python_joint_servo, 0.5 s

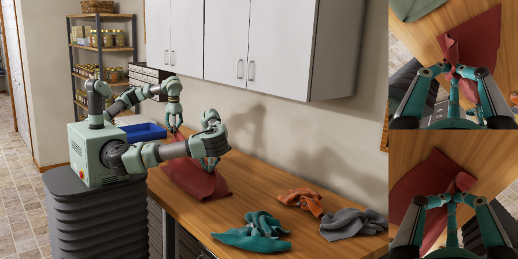R joints 110 45 -97 109 -111 112 27, 457 -217 133, 0 1 -100, -100 0 0, 4, tips 0 -13 143, 7 3 143, -10 2 144. L joints 110 31 -83 93 -121 134 16, 486 148 227, 0 0 -100, 100 1 0, 6, tips 0 9 145, 8 -7 145, -13 -4 144. Torso joints 389. Base. Camera -446 -1469 765, 53 80 -28, 84 -55 1
right.servo_j([1.915, 0.786, -1.695, 1.911, -1.940, 1.947, 0.478])
right.gripper.move(0.004)
right.move_thumb(0.000, -0.013, 0.143)
right.move_index(0.007, 0.003, 0.143)
right.move_middle(-0.010, 0.002, 0.144)
left.servo_j([1.922, 0.537, -1.451, 1.619, -2.115, 2.345, 0.281])
left.gripper.move(0.006)
left.move_thumb(0.000, 0.009, 0.145)
left.move_index(0.008, -0.007, 0.145)
left.move_middle(-0.013, -0.004, 0.144)
torso.move(0.389)
base.move(0.000, 0.000, 0.000)

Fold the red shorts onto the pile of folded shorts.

right.servo_j([1.916, 0.787, -1.696, 1.913, -1.941, 1.948, 0.478])
right.gripper.move(0.020)
right.move_thumb(0.000, 0.007, 0.130)
right.move_index(-0.020, -0.012, 0.120)
right.move_middle(0.021, -0.012, 0.120)
left.servo_j([1.921, 0.538, -1.450, 1.623, -2.115, 2.344, 0.284])
left.gripper.move(0.024)
left.move_thumb(0.000, -0.016, 0.128)
left.move_index(-0.022, 0.013, 0.118)
left.move_middle(0.017, 0.010, 0.121)
base.move(0.001, 0.000, 0.000)
